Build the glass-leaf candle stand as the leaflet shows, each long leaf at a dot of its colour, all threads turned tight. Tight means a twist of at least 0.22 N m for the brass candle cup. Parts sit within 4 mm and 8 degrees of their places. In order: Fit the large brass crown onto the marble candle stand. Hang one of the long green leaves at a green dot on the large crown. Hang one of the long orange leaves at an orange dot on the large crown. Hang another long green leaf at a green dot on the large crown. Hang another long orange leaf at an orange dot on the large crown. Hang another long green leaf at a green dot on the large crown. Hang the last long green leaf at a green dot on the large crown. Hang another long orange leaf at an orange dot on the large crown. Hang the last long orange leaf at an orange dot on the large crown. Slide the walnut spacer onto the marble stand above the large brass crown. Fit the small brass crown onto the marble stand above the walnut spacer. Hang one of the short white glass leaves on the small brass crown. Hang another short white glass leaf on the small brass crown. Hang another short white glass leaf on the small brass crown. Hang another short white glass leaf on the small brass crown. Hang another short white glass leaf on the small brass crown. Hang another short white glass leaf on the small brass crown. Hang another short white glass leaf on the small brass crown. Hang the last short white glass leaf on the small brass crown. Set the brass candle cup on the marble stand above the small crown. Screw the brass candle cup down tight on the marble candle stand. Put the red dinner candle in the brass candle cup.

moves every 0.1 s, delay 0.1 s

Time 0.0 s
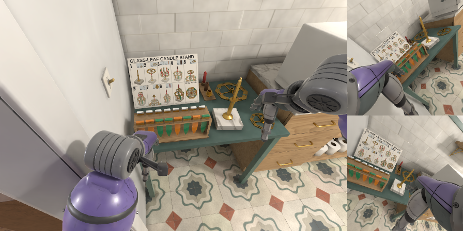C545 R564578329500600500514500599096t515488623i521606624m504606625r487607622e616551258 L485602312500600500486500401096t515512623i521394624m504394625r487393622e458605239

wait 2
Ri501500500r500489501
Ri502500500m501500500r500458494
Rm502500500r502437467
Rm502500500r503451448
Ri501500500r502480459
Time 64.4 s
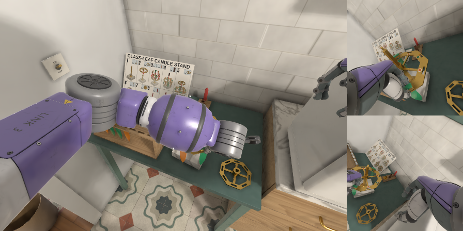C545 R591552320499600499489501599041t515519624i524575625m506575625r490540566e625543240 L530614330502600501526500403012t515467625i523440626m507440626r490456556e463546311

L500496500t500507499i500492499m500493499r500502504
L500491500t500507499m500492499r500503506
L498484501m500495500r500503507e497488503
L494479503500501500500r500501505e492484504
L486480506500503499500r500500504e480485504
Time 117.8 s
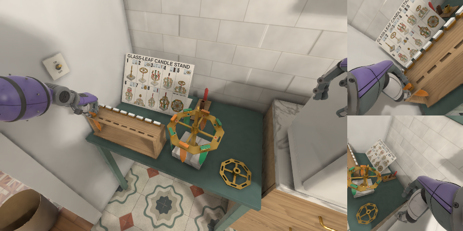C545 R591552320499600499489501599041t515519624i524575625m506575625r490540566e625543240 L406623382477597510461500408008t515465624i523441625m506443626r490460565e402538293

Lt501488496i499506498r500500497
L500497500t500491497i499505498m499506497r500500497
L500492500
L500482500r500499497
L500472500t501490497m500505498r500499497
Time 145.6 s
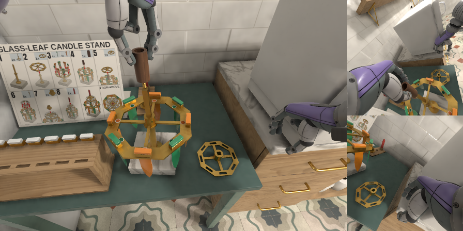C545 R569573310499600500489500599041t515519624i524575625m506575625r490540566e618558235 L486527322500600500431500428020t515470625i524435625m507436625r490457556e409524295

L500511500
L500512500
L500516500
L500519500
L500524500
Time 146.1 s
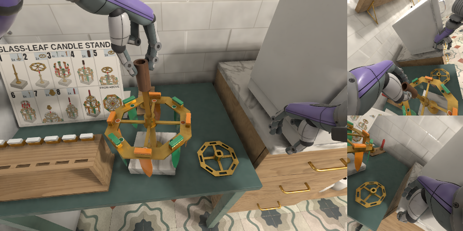C545 R569573310499600500489500599041t515519624i524575625m506575625r490540566e618558235 L486534322501600501431501428020t515470625i524435625m507436625r490457556e407528293

L500528500
L500529500
L500528500
L500524500
L500516500
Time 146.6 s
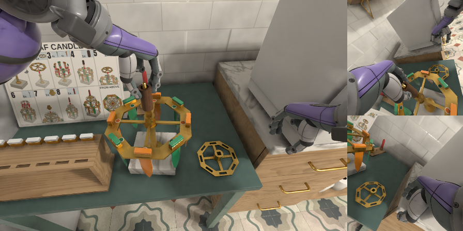C545 R569573310499600500489500599041t515519624i524575625m506575625r490540566e618558235 L486549322501600501431501428020t515470625i524435625m507436625r490457556e403536290

L500510500
L500505500t501487496i499505498m499507497
Lt500495499i500502499m500502499
Lt500501500i500499500m500499500
Lt500501500i500499500
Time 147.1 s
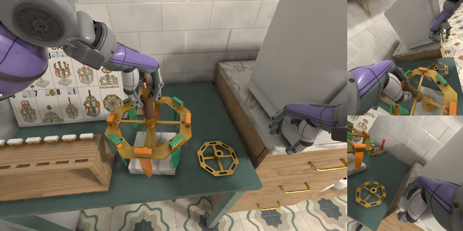C545 R569573310499600500489500599041t515519624i524575625m506575625r490540566e618558235 L486553322501600501431501428021t515471625i524435625m506435625r490457556e403537289

Lt500502500i500498500m500498500
Lt500502500i500498500m500498500
Lt500506500i500495500m500495500r500501502
Lt500509500i500492501m500492500r500501505
Li500494501r500501505
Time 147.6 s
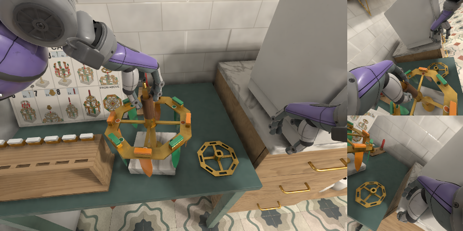C545 R569573310499600500489500599041t515519624i524575625m506575625r490540566e618558235 L486553322501600501431501428035t515478625i524428625m506429626r490458558e403537289

Lt500503500i500497500r500501506
Lr500501505
hold
hold
Lr500500501
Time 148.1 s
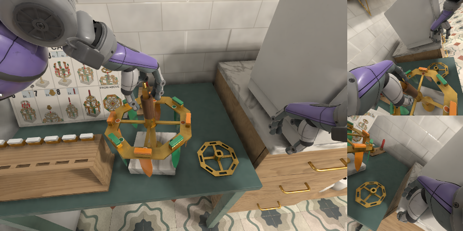C545 R569573310499600500489500599041t515519624i524575625m506575625r490540566e618558235 L486553322501600501431501428041t515481625i524425625m506425626r490459566e403537289

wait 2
L500496500
L500491500
L499484500
L499477500
L498471500500499500500
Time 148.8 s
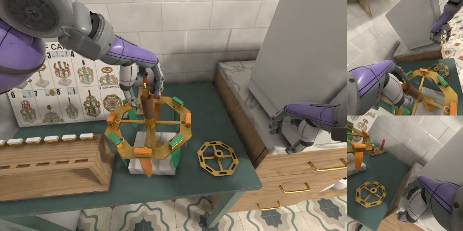C545 R569573310499600500489500599041t515519624i524575625m506575625r490540566e618558235 L486548322501600501431501428041t515481625i524425625m506425626r490459566e404534290

L495469501500497500500e503481505
L486473502499493500500
R500500500 L477479503499489501500
L468486504500486501500
L461492505500484500500
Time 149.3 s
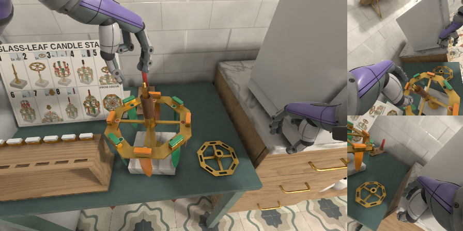C545 R569573310499600500489500599041t515519624i524575625m506575625r490540566e618558235 L478533323500600501440501420041t515481625i524425625m506425626r490459566e401526289

L461495505499485500500
L467496504499487501500
L476497504500491501500
L486499503500495500500
L493500501500497500500
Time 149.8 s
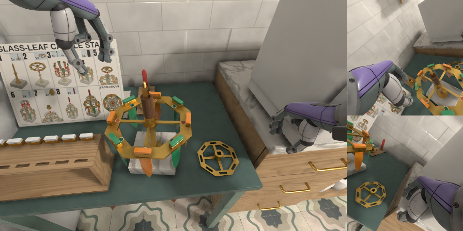C545 R569573310499600500489500599041t515519624i524575625m506575625r490540566e618558235 L461531325500600500460500408041t515481625i524425625m506425626r490459566e393525280

hold
hold
hold
B496499505
B486498518
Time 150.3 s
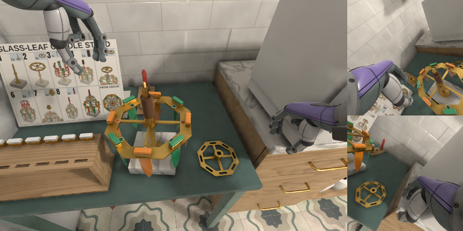C546 R569573310499600500489500599041t515519624i524575625m506575625r490540566e618558235 L460531325500600500462500408041t515481625i524425625m506425626r490459566e393525280

B473495536
B463493550
B457492558
B458492557
B464494549
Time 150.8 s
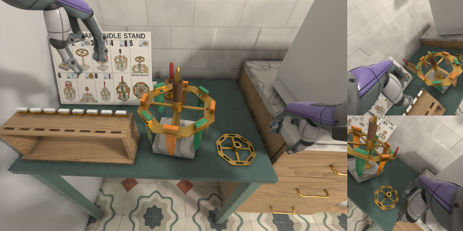C545 R569573310500600500489500599041t515519624i524575625m506575625r490540566e618558236 L460531325500600500462500408041t515481625i524425625m506425626r490459566e393525280

B475496534
B490498514
hold
hold
hold
